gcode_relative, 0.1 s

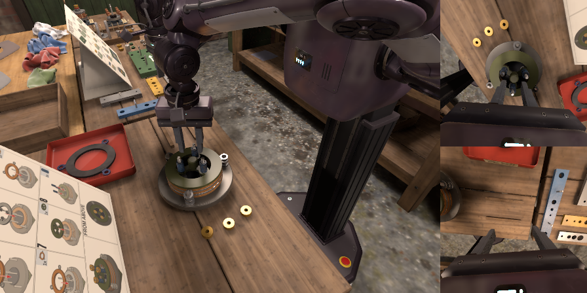R 408 -307 172, 0 1 -100, 18 -98 -1, 80. L 451 -17 140, 0 0 -100, 87 -50 0, 31. Base. Camera 574 424 537, -30 -68 -66, -90 44 -5

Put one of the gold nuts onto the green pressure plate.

T2 G91 G1 X3.5 Y14.9 Z2.2 A-0.3 B0.1 C4.2 S42.3
